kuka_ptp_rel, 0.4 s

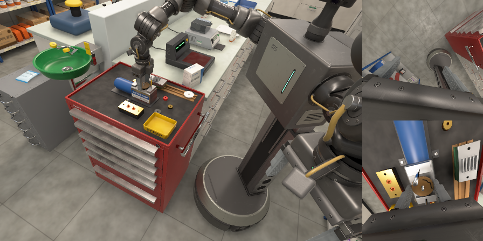R joints 109 21 -126 78 -65 23 5, 615 -245 983, 0 0 -100, -62 -78 0, 53. L joints -13 141 19 99 -78 48 119, 420 478 1256, 0 0 -100, 0 -100 0, 110. Torso joints 753. Camera 664 564 1576, -22 -66 -72, -97 21 10

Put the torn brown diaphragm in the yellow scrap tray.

R: PTP_REL {A1 3.02, A2 0.04, A3 1.50, A4 -0.48, A5 -3.53, A6 2.40, A7 3.06}
R: GRIP(49.8)
